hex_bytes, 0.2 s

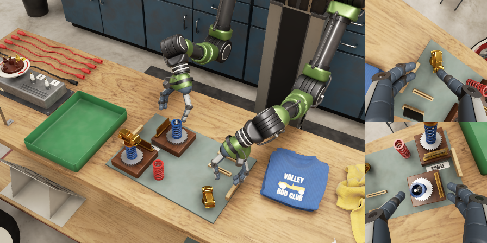R -40 1079 1128, -25 91 -33, -73 4 68, 85, tips 0 -52 146, 12 50 148, -12 50 148. L 136 1105 848, -20 95 -24, -98 -18 10, 42, tips 0 30 146, 12 -29 147, -12 -28 147. Base. Camera 1232, 0 71 71, 100 1 0

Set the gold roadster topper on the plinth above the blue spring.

7E18FD7A87EC7DF9C404E8007848048008957F98008927F98268CC8858FD6D872EAB2800800800800800800800800800800800800
